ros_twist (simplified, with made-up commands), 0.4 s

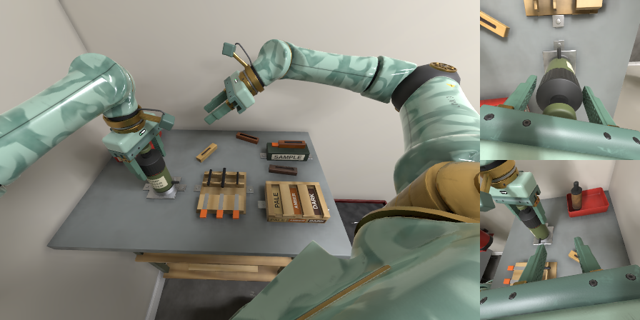R 539 -231 193, 38 72 -58, 88 -47 -1, 47. L 540 -47 113, 0 -1 -100, -59 81 -1, 74. Base. Head -37 47. Camera 160 -48 451, 55 -41 -73, -60 -80 0

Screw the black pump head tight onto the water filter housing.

right_twist: {linear: {x: 0.000, y: 0.000, z: 0.000}, angular: {x: 0.00, y: 0.00, z: 0.00}}
right_gripper: {position: 0.047}
left_twist: {linear: {x: -0.001, y: -0.001, z: 0.000}, angular: {x: 0.01, y: 0.00, z: 1.95}}
left_gripper: {position: 0.074}
cmd_vel: {linear: {x: 0.000, y: 0.000}, angular: {z: 0.000}}
head: {pan: 0.00, tilt: 0.00}
